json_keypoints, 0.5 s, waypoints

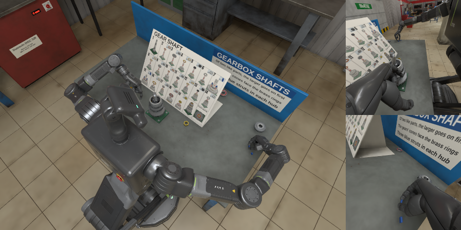R 526 -414 803, -19 29 -94, 84 55 0, 0, tips 14 36 125, 16 58 126, 6 44 67, -10 41 60, -21 40 54. L 283 262 955, -43 -26 -87, -50 87 -1, 46, tips 15 -5 124, 15 -89 125, 6 -44 74, -10 -40 66, -22 -39 59. Base. Camera -97 -366 1924, 38 33 -86, 65 -76 -1
{"right": {"points": [548.9, -448.5, 915.7, 517.4, -419.5, 803.1, 534.5, -408.3, 803.1], "thumb": [14.5, 35.7, 124.7], "index": [15.7, 58.4, 125.7], "middle": [6.3, 43.9, 67.0], "ring": [-9.5, 41.1, 59.5], "little": [-21.0, 39.9, 54.3]}, "left": {"points": [334.8, 292.6, 1058.4, 266.4, 290.8, 954.3, 299.7, 233.2, 954.7], "thumb": [14.7, -4.7, 124.4], "index": [15.1, -88.7, 125.4], "middle": [6.0, -43.6, 74.3], "ring": [-9.9, -40.5, 66.0], "little": [-21.7, -39.1, 59.3]}, "base": [0.0, 0.0, 0.000]}

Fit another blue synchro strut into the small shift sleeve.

{"right": {"points": [532.7, -406.4, 950.4, 503.7, -375.3, 837.7, 520.9, -365.2, 837.9], "thumb": [14.9, 43.0, 122.8], "index": [16.7, 51.5, 123.6], "middle": [6.3, 43.8, 66.7], "ring": [-9.6, 41.3, 59.1], "little": [-21.0, 40.8, 53.4]}, "left": {"points": [334.9, 292.6, 1058.4, 266.5, 290.5, 954.4, 299.7, 233.2, 954.8], "thumb": [14.8, -5.0, 124.4], "index": [15.1, -88.9, 125.4], "middle": [6.0, -44.0, 74.1], "ring": [-9.9, -40.6, 66.1], "little": [-21.5, -39.1, 59.3]}, "base": [-0.1, 0.0, 0.000]}
